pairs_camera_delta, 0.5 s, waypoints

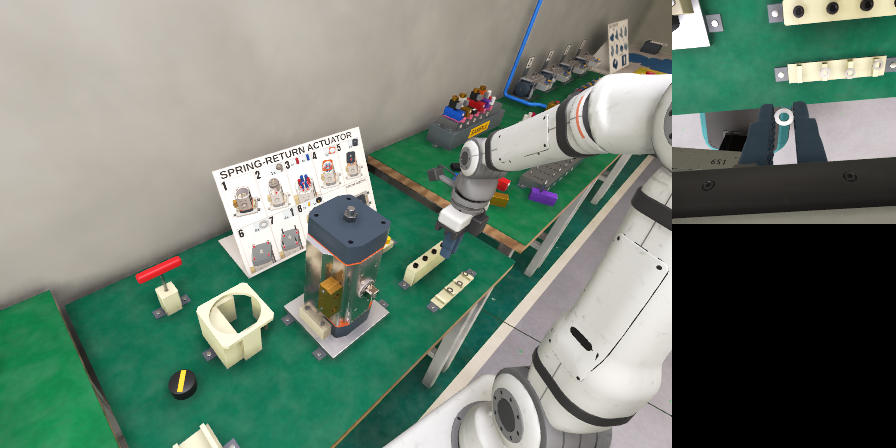R 243 54 782, -8 76 65, 73 -40 55, 15. Base. Camera 1451, 8 -76 -65

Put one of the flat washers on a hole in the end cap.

position x=-119 y=-99 z=-107 rotation rx=-0.2 ry=-0.1 rz=+0.1 grip=-6
